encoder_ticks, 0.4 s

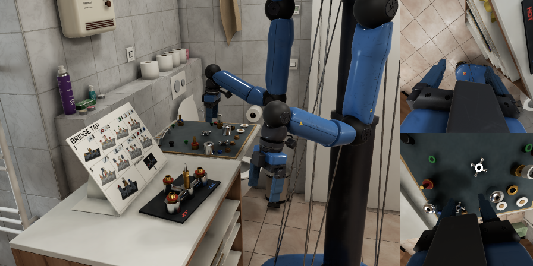R joints 62 -3 116 1 -109 -12, 245 -519 1002, 5 -7 -100, -77 -64 1, 56. L joints 0 1 117 0 -106 0, 464 215 1027, 20 0 -98, 0 -100 0, 94. Torso joints 831. Base. Camera 1003 980 1564, -39 -85 -36, -90 44 -7
2750,2017,3372,2054,812,1917,56,2048,2054,3377,2049,843,2050,94,831,0,0,2048

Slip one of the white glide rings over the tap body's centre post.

2941,1980,3408,2051,809,1804,56,2048,2054,3377,2049,843,2050,94,831,0,0,2048
